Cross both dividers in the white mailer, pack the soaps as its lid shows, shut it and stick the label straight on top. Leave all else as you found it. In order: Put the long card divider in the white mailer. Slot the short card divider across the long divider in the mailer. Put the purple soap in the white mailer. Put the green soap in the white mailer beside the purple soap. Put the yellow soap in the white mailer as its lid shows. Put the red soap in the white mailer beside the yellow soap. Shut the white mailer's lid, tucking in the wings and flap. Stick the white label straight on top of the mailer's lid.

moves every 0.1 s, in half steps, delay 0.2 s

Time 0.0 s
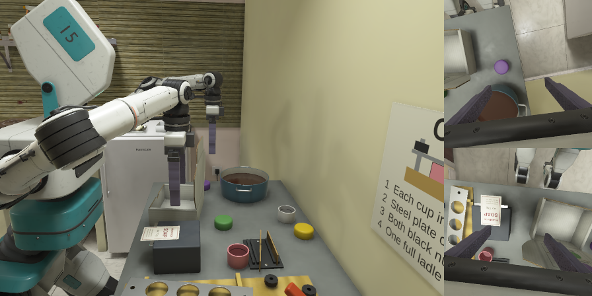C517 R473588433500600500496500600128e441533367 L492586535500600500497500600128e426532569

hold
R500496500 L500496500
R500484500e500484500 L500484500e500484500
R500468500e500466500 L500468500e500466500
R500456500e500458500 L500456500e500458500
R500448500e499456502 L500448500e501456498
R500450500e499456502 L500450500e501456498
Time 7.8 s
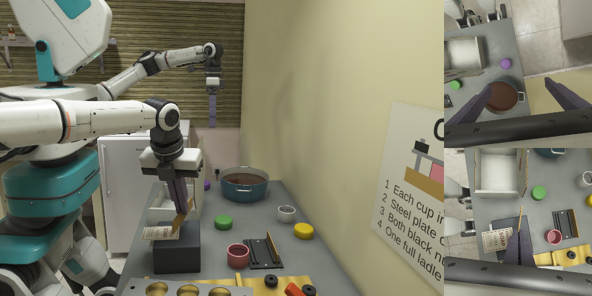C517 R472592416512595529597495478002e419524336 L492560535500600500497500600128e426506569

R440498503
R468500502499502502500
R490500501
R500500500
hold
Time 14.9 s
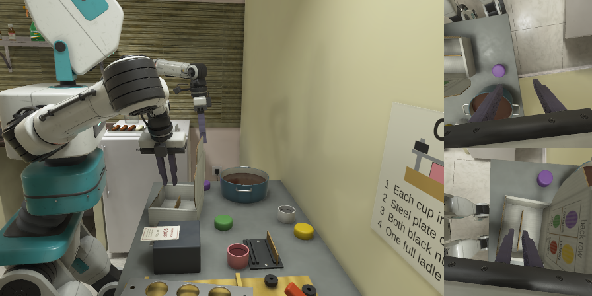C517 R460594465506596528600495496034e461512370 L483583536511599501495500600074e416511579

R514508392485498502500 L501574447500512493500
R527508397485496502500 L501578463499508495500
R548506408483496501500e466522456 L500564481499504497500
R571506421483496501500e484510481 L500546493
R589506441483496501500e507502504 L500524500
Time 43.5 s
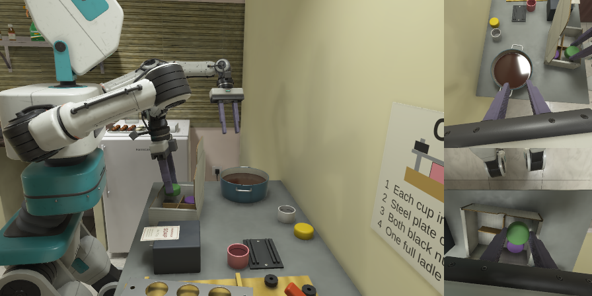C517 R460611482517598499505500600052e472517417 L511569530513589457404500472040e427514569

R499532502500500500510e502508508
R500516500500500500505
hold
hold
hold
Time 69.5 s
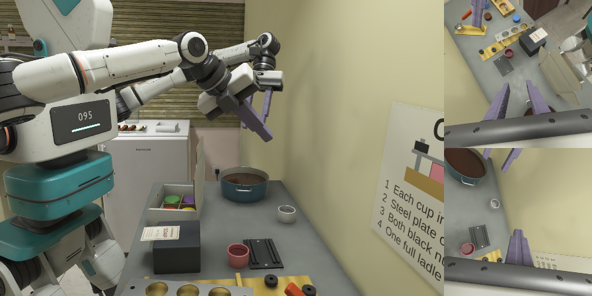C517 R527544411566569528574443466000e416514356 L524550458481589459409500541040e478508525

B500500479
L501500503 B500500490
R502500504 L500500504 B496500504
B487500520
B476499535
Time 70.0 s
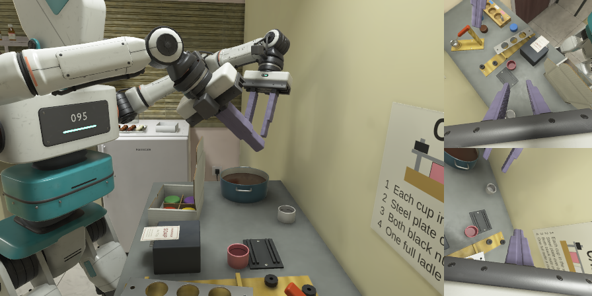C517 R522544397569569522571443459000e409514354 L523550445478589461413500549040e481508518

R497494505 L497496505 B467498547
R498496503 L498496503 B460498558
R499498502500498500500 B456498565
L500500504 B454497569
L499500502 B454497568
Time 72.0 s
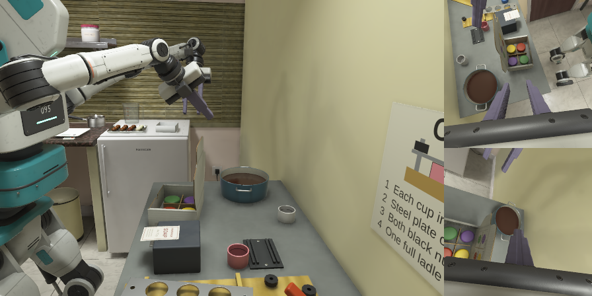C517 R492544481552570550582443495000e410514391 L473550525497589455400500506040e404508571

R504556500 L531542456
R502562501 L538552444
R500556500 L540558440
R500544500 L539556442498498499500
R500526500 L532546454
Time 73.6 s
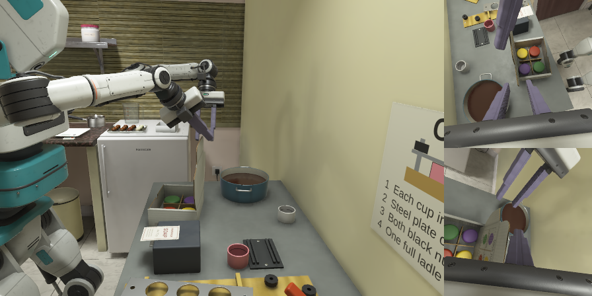C517 R491561482551570551582443496000e412521388 L486572503498589454400500505040e416520555

L500548477
L500538481
L500522488e500500496
L499510495e499496497
hold
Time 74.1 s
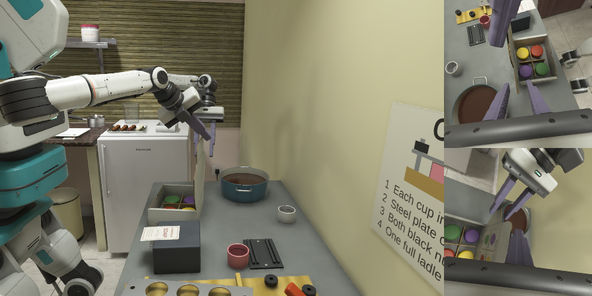C517 R491561482551570551582443496000e412521387 L486584497498589454400500505040e417523555

hold
hold
L500498500500500500460
hold
hold
hold
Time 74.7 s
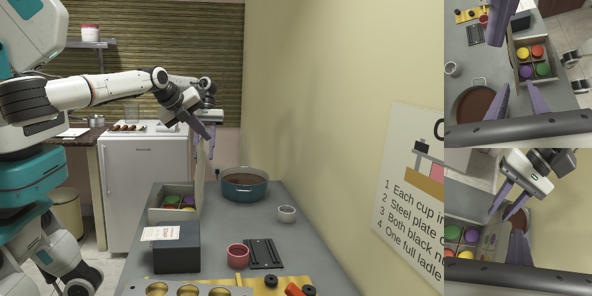C517 R491561482551570551582443496000e412521387 L486584497498589454400500505040e417523555

hold
hold
hold
hold
R490500501
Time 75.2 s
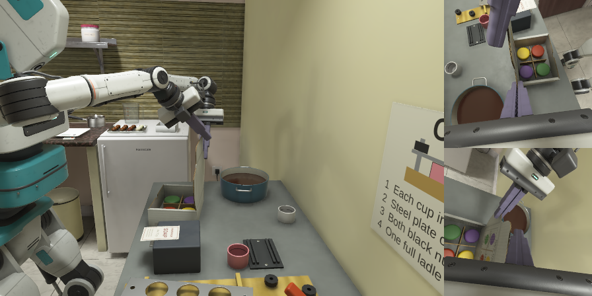C517 R491561482551570551582443496000e412521387 L486584497498589454400501505002e417523555

R478500501
R474500501
R471504501
R467512501500500500500
R464520502
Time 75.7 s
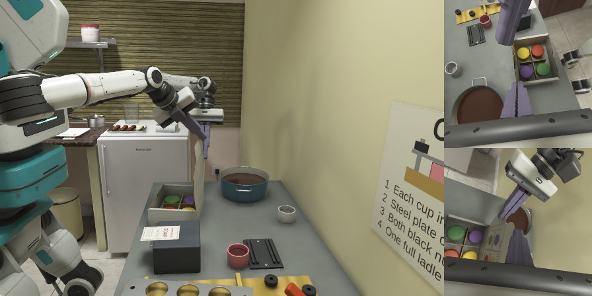C517 R485561482551569551582443496000e410520385 L486584497498589454400501505002e417523556

R466530503
R471538501e496500491
R481548500
R491552499
R503548499
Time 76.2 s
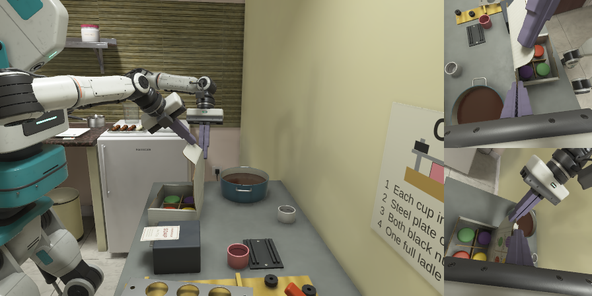C517 R477567482552569551581442496000e408520381 L486584497499589454400501505002e417523555

R510538499
R511528497
R510516499
R504502498
R498490499
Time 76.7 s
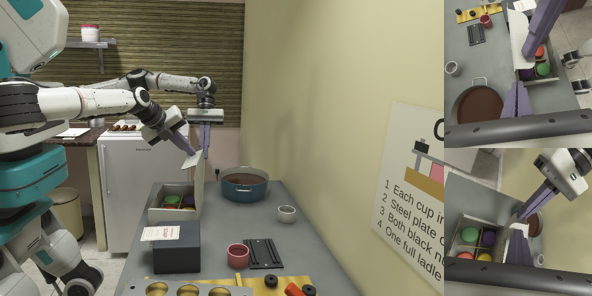C517 R478575482551569551582443496000e410524381 L486584497498589454400500504002e417523555

R493474496
R491458488499500502540
R490448462498502508500
R490444438499502518500
R495456418497502528500
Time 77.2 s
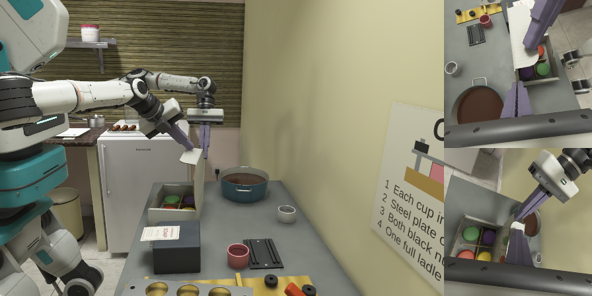C517 R476566478549571550583445496003e407520378 L486584497498589454400501505002e417523555

R501474405497502533500
R506496401497500533500 L497502501501500498500
R510518401497500533500 L495502501501500494500
R513536405495502532500e502514497 L493502500501500491500
R514544410495502527500e506514501 L490502501501500491500
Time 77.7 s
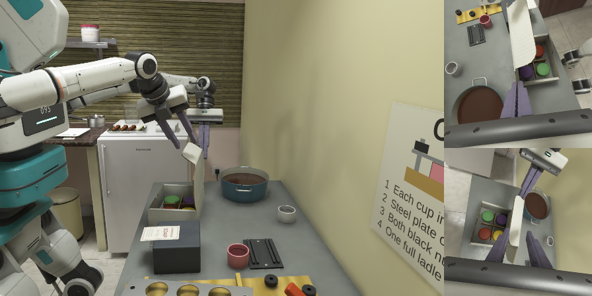C517 R476562453527584548596471496040e404522372 L485584497501589454400503505002e416522558

R512540430497502521500 L490502501501500491500
R509528450497502517500 L493502500500500493500
R504514474
hold
hold
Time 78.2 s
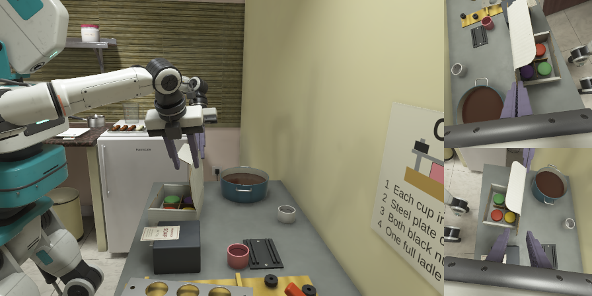C517 R479570436511588546599490496040e405525372 L483584497508588454401511504002e413520564

R502498501
R502502501
R504516509
R506534517
R507546523
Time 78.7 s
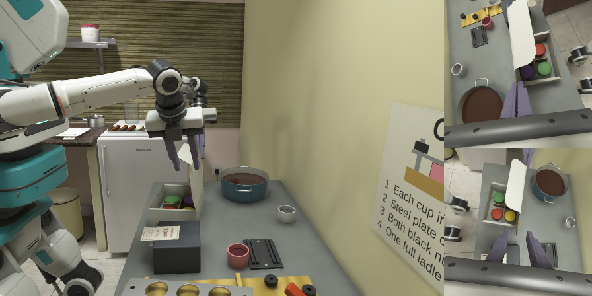C517 R479571437512589545599489496040e406526373 L483584497507588454401511504002e413520564

R507550523
R506544522
R506534517
R503520511
R501510505
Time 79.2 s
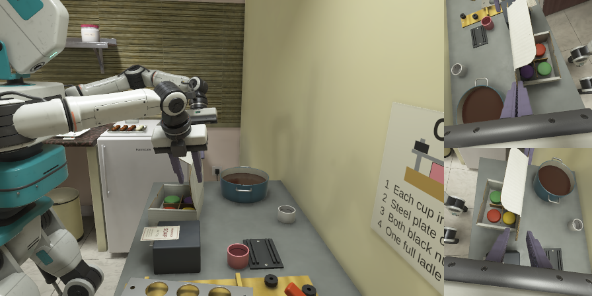C517 R481583442511589545599489496040e408531375 L483584497507588454401510504002e413520564

hold
hold
R501500498500500500460
hold
hold
hold
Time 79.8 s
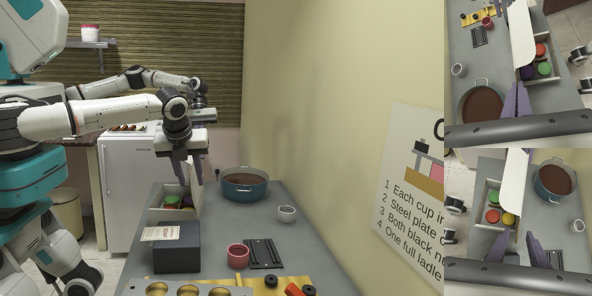C517 R481584443512589545599489496039e409531375 L483584497507588454401510504002e413520564

hold
hold
hold
hold
R497500501500508500500 L497502501500492500500
R497500501502518501500 L496502500498484499500
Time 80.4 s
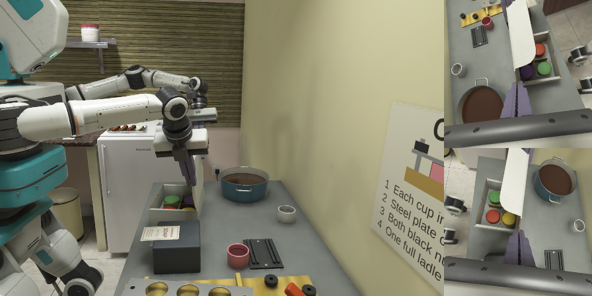C517 R481584443511589545599489496002e409531375 L483584497507588454401510504002e413520564

R495500501503526499500 L493502500497476501500
R492500502503532499500 L491502499497470501500
R492500502503534502500 L492502498497466501500
R493500503503534502500e484480484 L492502498496466502500
R493500503503534502500 L492502498496466502500
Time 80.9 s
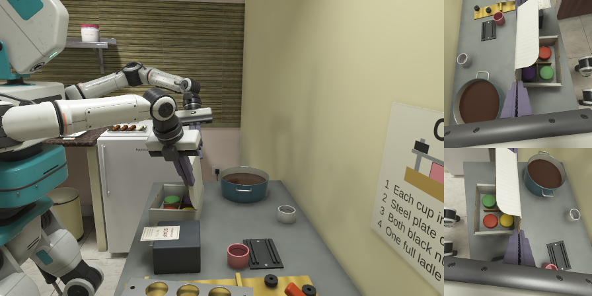C517 R479585443523587543595489471002e404530369 L482584497519587455403511480002e408515570

R492500505504536500500 L492502498497466501500
R492500505504536500500 L493502496497466501500e487482506
R494500506503534502500 L493502496496464502500e491490504
R494500506503534502500 L493502496496464502500e494488499
R494500506503534502500 L493502496496466502500e496488495
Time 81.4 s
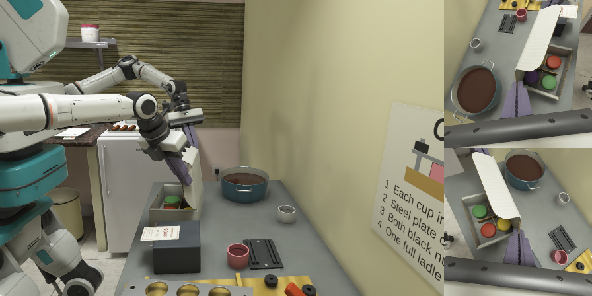C517 R477585444537586536580491441002e401524366 L480585496533586460415509448002e404510572

R494500506505534503500 L494502494496466502500e498488492
R496500507509532505500 L494502494496466502500e500488488
R495500509510530506500 L494502494497466501500e503490488
R495500509512528507500 L496502495497466501500e505494487
R495500509516528508500 L497502493496466502500e508496484
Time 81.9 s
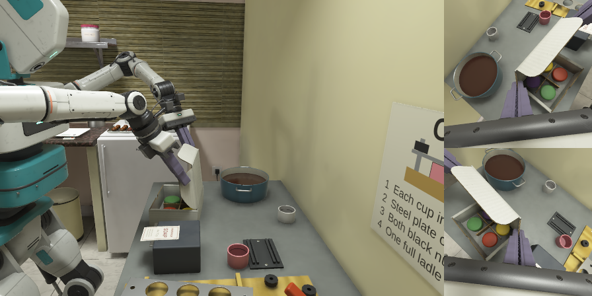C517 R476585446545585527558495419002e401520368 L478585495545585471436507423002e403506570

R494500510518528509500 L498502492497466501500
R496500511519528507500 L498502492496464500500e510494476
R496500511520528505500 L498502492496464500500e514504480
R497500512520528505500 L498502492496466500500
R497500512520528502500 L500502493495466501500
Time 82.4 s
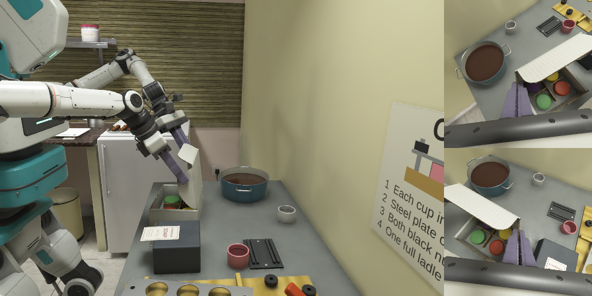C517 R475585448549584524534507406004e401518370 L477585493552584484465504406002e405504564

R498498511518528501500 L501502491496466502500
R500498512518526501500 L500502493497466501500
R501500510514522499500 L499504495497472501500
R500498507510518499500 L499502495497480501500
R501498505508510498500
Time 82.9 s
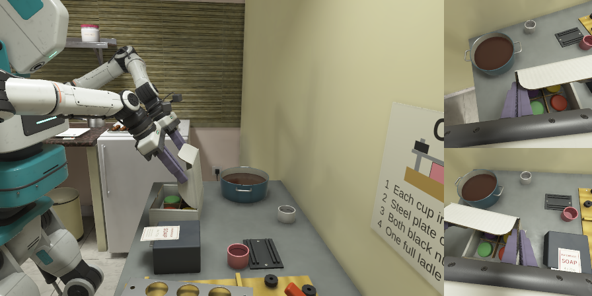C517 R475585450554582519508517402006e403517373 L477585491555583498496500400002e408502555

R502498504507504500500 L501502498499496502500
hold
hold
R495502501505498491507 L496504500499500495507
R490504501505498484500e488500481 L488508500499500486500
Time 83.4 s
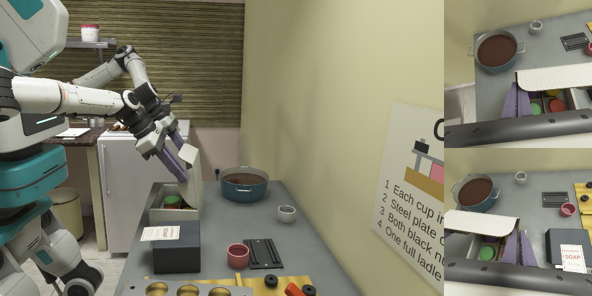C517 R475585451554582517503518402006e404517374 L477585490555584500501500400002e408501553

R485508502504500477500 L483510501500502481500
R480510502504500474500 L480512502499500478500
R478512501502498473500 L478514501498500476500e509516505
R478514501501498475507 L478516501499500474500e517526503
R480516502502500478500 L480518502499500474500e518524490
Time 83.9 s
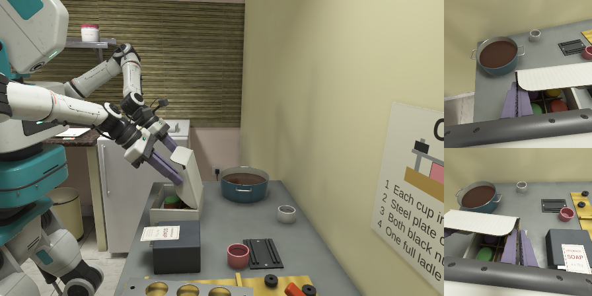C517 R471587451571568518508517402007e402519370 L472587491571570499500499400003e408501554

R480516502501500482500 L481518500498500476500e518522481
R480518502501498487500 L481520500498500476500
R482520503502498492500 L483522501497500477500
R482522503 L483524501499500483500
R483524501 L484524500500500488500
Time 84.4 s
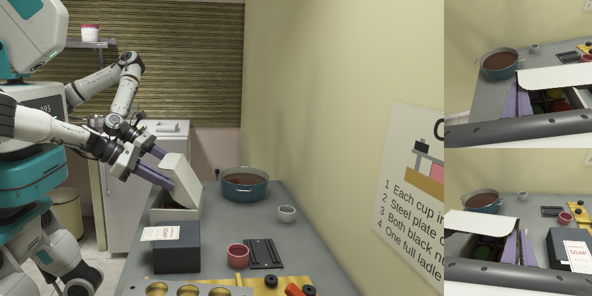C517 R465592451582555518511516402008e404527370 L467591491587549498499497400003e414509549

R483526501502498501500 L484528500499502495500
R486526501501496503500e500510500 L486530501500502500507
R490522501e500504500 L488526500501502503500e506510494
R495518501499498502500e501506498 L492520502e502504497
R497512501 L495516501500502504500
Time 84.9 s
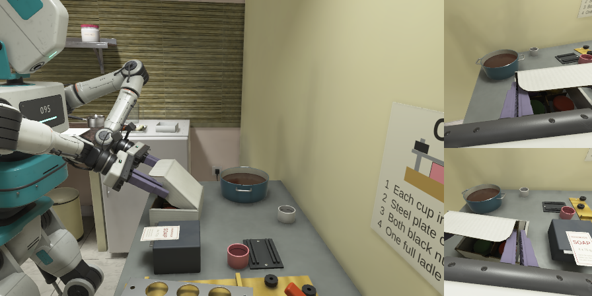C517 R461597452582554520513516402008e405530370 L463597491591542498499497400003e417515544

L497510501
hold
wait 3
R504502500502500501516 L500504500501502503504
hold
hold
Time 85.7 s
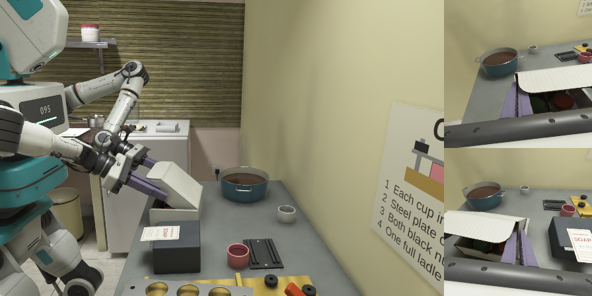C517 R460599452582555519513516402007e405531370 L463598491590543497498497400003e418516544

hold
hold
hold
R492492498
R475482492
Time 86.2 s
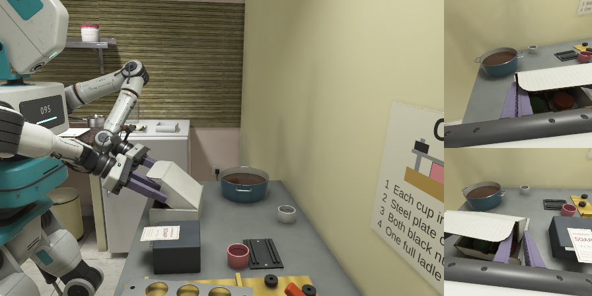C517 R460599452581555520513516402023e405531370 L463598491590543497498498400002e417516544

R462472489499496502500
R457470486496492502500e472472469
R467474480493478503500
R485486475487460506500e415492412
R497492470483448509500e402508414
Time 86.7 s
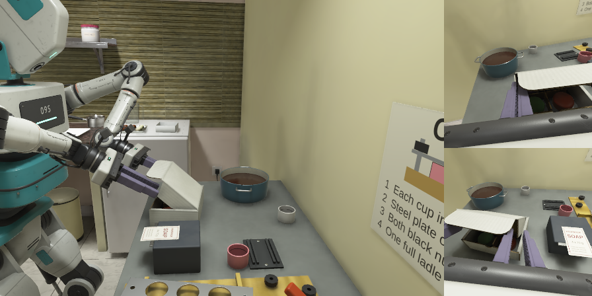C517 R452593449580556523518515403023e397526361 L463598491590543497497498400002e417516544

R499492471481446508500e411490435
R498486480484448507493
R501476494487456506500
R504470500488462504500e483450509
R504470500488464504500e492474505
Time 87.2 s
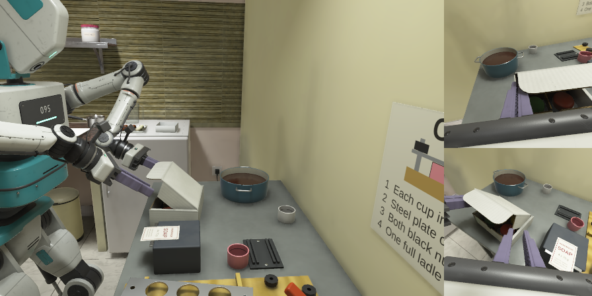C517 R451589442559566547560504420023e377520348 L463598491590543497498498400002e418516543

R502470501488464504494e501504498 L500504500
R501468503488462504500e511524497
R503472514485456505497e532518512
R510478538484450507500e562502540
R516484568484448507497
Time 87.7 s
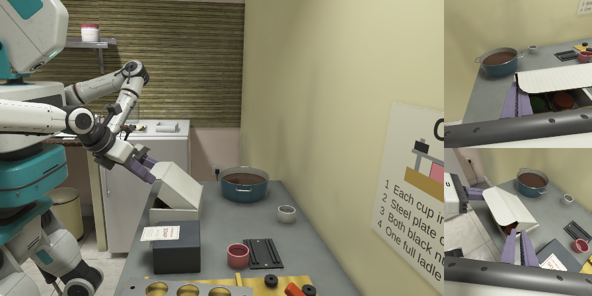C517 R452580442538574556584499445005e380520349 L463598491590543497498498400002e418516543

R521494589485450505500
R524502596486456503500
R523508586488462504500
R519516562492470502500 L500504500498500503515
R511528532496486500500
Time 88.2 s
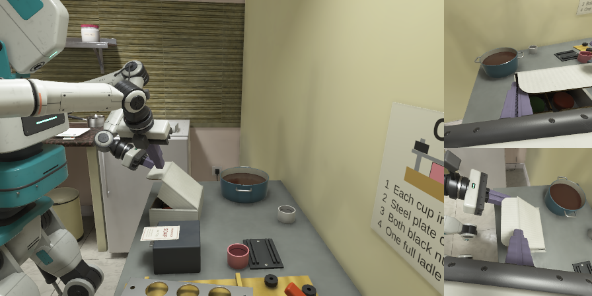C517 R457578463507583555599499488000e404519373 L463598491590543497498498400002e418516543

R504528509 L493500500
R503516499 L476488502
L460480504499502502500
R507510497 L455476508498506503500
L464478513497512505500e478470533
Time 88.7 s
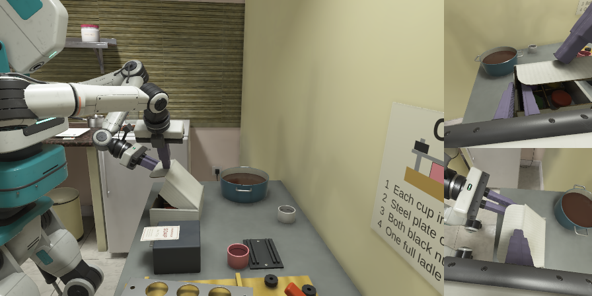C517 R458582470500585553600500499000e408521379 L458597491590544496497497400017e417514545

L484488516497514505500e476470548
L499496513498514508500
L502500513498516508500
L502498513496516507500
L501500510495516509500e464508579
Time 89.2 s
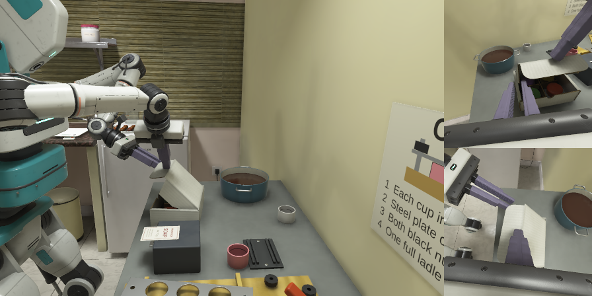C517 R458582470500585553600500499000e408522379 L452593495586548485486494401017e410508559

L500502507495516509500e462568622
R504512498498500499500 L509496520496522511500e430596649
R499516497 L522490534495530516500e390568644
R497520498 L525486532491536515540e387536607
R498518496 L523486516491530511540e429508553
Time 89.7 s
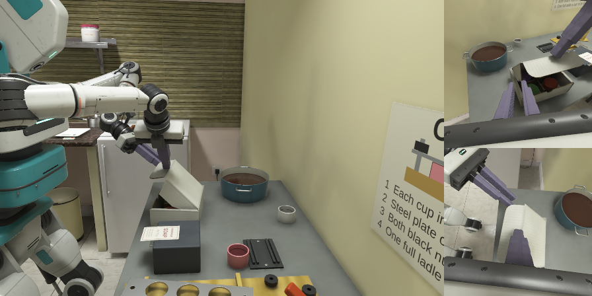C517 R458583470500585553600500500000e408522378 L453592499577555468469488406017e393522591

R499516497 L522488506494518506540
R500516496500502500500 L521494501497512505540
R502514497 L520494502499510506540
R502514497 L520494502499510506540
R502516497 L521494503497510505540e502468485
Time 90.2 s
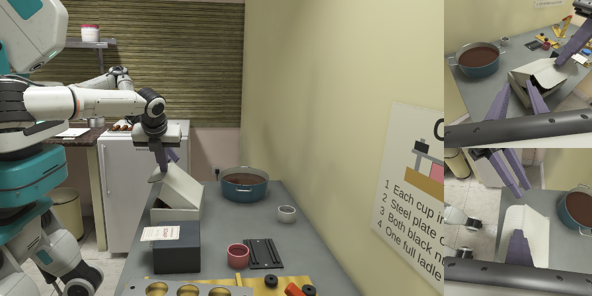C517 R456585470500585553600500500000e407522377 L459589503563559450451479415057e383519597

R499514497 L522494506497510505540e503476488
R499514497 L520496505499510506521e505488491
R499512497 L521494503500510504500e506496494
R502510497 L522496499498512503500e510504495
R502510497 L519498492497512505500e515516498
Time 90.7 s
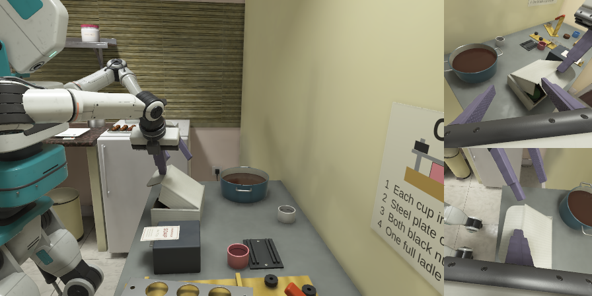C517 R455587470500585553600500499000e407523377 L465587504555561443445475421112e384514594

R502510497 L518500490496512507500e517532503
R502510497e498496499 L518500490496512507500e516546508
R502510497 L517502491497514505500e517546506
R502510497 L517502494497514505500e519536500
R502510497 L519500492497512505500
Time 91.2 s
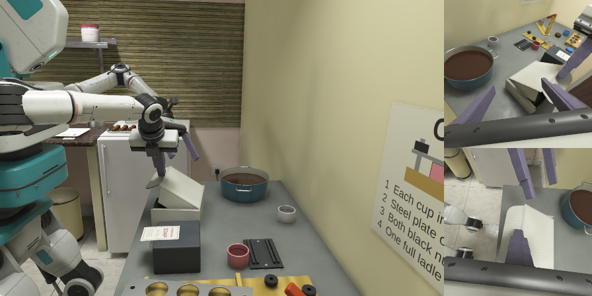C517 R454588470500585553600500499000e407523376 L470586502545561435438469428112e389523595

R502510497 L517502487497512505500
L520520458494524510500
L525540424491536515500
L525550408490538517500
L522546413491534515500
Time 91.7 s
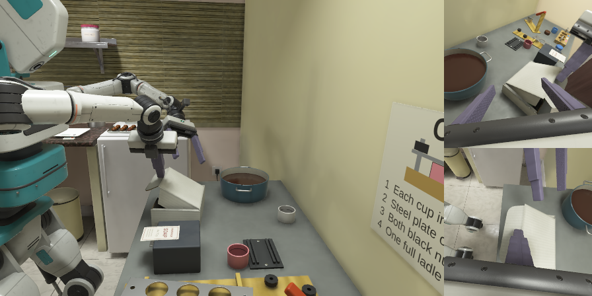C517 R454589470500585553600500499000e407523376 L475589495526561426428461442112e401534586

L511538432494524510500
L500532449497512505500
L494526464
L491524472500500500500
L491520480
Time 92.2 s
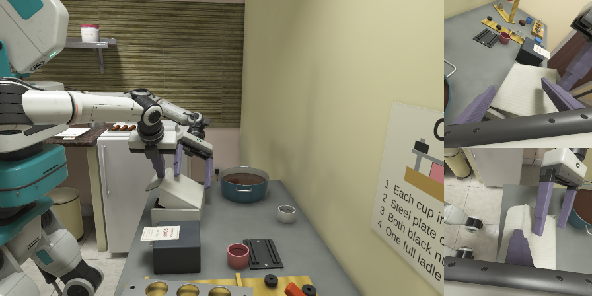C517 R454590470500585553600500499000e407523376 L478599475501558418422449463112e415545568

hold
hold
L496504502
hold
hold
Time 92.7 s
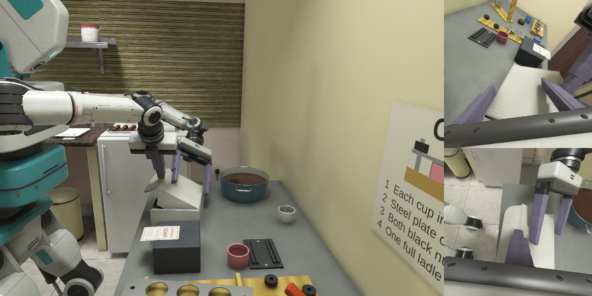C517 R454590470500585553600500499000e407523376 L477602471501557418422450463112e415546567

R505490499 L501504503
R501480498500498500500 L503504502502498501500
R465490512 L503504502
R430508523501500498500
R439526517501500491500
R466538506499500486500
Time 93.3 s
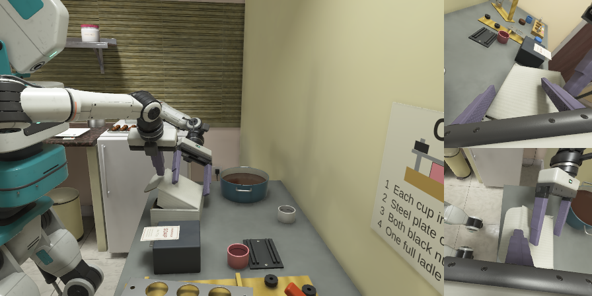C517 R449588471500585553600500500000e405521374 L478602471502558418422450463112e416546567

R493538500500500481500
R509532501499500478500e496488500
R519526500500500477500e495484504
R523520500499500474500
R526516499499500474500
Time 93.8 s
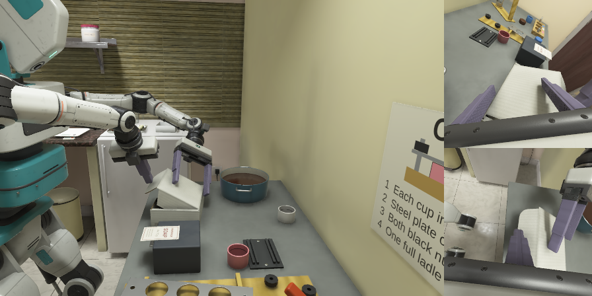C517 R444597473515584553599483499000e403518373 L478602471502558418422450462112e415546567

R526512499500500477500 L500502500501500498500
R524512498498500480500 L498502499502502497500
R519512500499500483500e504508500 L498506499504504493500
R510520499500500484500e507532488 L494510499509506485500e499480502
R503528499499500486500e510542487 L491516499516510477500
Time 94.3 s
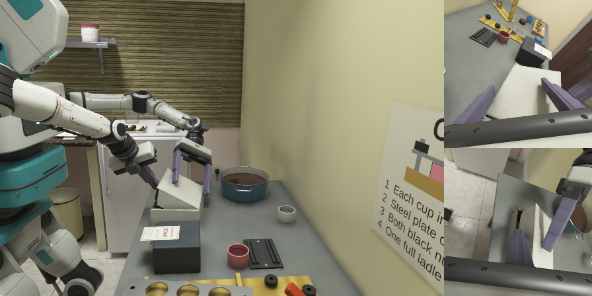C517 R450601473532579553593462500000e403516374 L477602471502558419421451463112e415545567

R498528499499500486500e507540488 L488520500524512472500
R497520498499500486500 L488522500526512476500
R488498500501502491500 L493518500518510485500
R481482500 L497512501510506492500
R487484499 L497514501512504491500
